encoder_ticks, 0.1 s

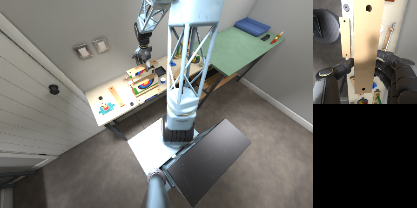R joints 36 16 21 118 -5 40 -10, 605 -158 283, 12 1 -99, 99 -3 12, 54, tips 0 -39 175, 30 38 178, 0 38 178, -30 38 178. Torso joints 680. Base. Camera -6 164 864, 40 -29 -87, -59 -81 0
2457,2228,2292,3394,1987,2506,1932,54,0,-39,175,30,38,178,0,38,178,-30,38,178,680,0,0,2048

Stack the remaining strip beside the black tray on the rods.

2457,2235,2291,3401,1985,2490,1927,39,0,-10,166,30,21,174,0,21,174,-30,21,174,680,0,0,2048
